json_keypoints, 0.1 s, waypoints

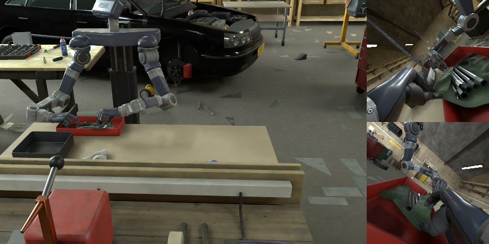R 433 -178 860, 0 62 -78, 1 78 62, 40, tips 15 19 125, 24 74 126, 6 75 125, -10 40 67, -21 39 59. L 480 -18 901, 21 -56 -80, 0 82 -57, 0, tips 16 -38 125, 26 -46 124, 6 -44 123, -10 -43 56, -22 -42 51. Base. Camera 2220 527 1744, -90 -5 -43, -5 100 -1
{"right": {"points": [432.4, -253.0, 954.0, 432.6, -202.0, 841.3, 433.0, -154.9, 878.6], "thumb": [15.1, 19.3, 124.8], "index": [23.8, 74.1, 125.5], "middle": [5.9, 74.7, 125.1], "ring": [-10.0, 40.2, 66.5], "little": [-21.1, 39.0, 59.4]}, "left": {"points": [455.2, 49.1, 997.8, 480.4, -9.6, 895.7, 480.3, -26.0, 907.1], "thumb": [15.7, -37.5, 125.4], "index": [25.6, -46.0, 124.2], "middle": [6.0, -43.6, 123.4], "ring": [-9.7, -42.7, 56.0], "little": [-21.9, -41.6, 51.1]}, "base": [0.0, 0.0, 0.000]}

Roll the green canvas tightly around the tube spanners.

{"right": {"points": [432.1, -251.5, 954.2, 432.4, -201.3, 841.1, 432.9, -153.8, 878.2], "thumb": [15.1, 19.1, 124.8], "index": [23.8, 73.5, 125.6], "middle": [6.1, 75.0, 125.1], "ring": [-9.9, 40.3, 65.5], "little": [-21.0, 39.3, 59.2]}, "left": {"points": [456.8, 48.9, 999.2, 480.7, -9.2, 896.5, 480.7, -26.1, 908.1], "thumb": [17.7, -66.6, 112.6], "index": [19.2, -35.8, 119.1], "middle": [4.2, -34.7, 118.4], "ring": [-9.8, -42.9, 55.9], "little": [-21.6, -41.6, 51.1]}, "base": [-0.6, -0.1, 0.000]}
